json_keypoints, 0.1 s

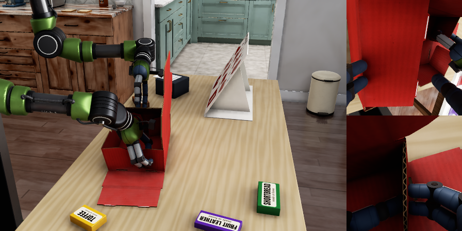R 520 -106 25, 45 -5 -89, -16 -99 -3, 0, tips 0 -4 126, 12 11 131, -12 10 131. L 456 97 132, 1 -60 -80, 2 -80 60, 84, tips 0 45 146, 12 -56 146, -12 -56 146. Base. Camera 669 -1037 600, -8 91 -41, 100 9 0
{"right": {"points": [466.0, -99.7, 131.7, 521.2, -95.7, 24.8, 518.0, -115.4, 24.3], "thumb": [0.0, -4.4, 125.9], "index": [11.5, 11.4, 130.5], "middle": [-11.5, 9.9, 130.6]}, "left": {"points": [454.5, 169.0, 228.0, 456.7, 55.5, 163.1, 454.6, 138.4, 100.9], "thumb": [0.0, 45.2, 146.0], "index": [11.5, -55.7, 145.7], "middle": [-11.5, -55.5, 145.7]}, "base": [0.0, 0.0, 0.000]}

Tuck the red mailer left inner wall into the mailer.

{"right": {"points": [464.0, -100.2, 123.6, 517.7, -94.9, 15.9, 514.7, -114.8, 15.3], "thumb": [0.0, 7.9, 117.6], "index": [11.5, -4.6, 122.6], "middle": [-11.5, -4.5, 122.3]}, "left": {"points": [455.0, 201.9, 231.5, 457.2, 90.9, 166.4, 455.4, 163.6, 108.7], "thumb": [0.0, 44.9, 146.1], "index": [11.5, -45.2, 147.0], "middle": [-11.5, -45.1, 146.4]}, "base": [0.0, -0.1, -0.001]}
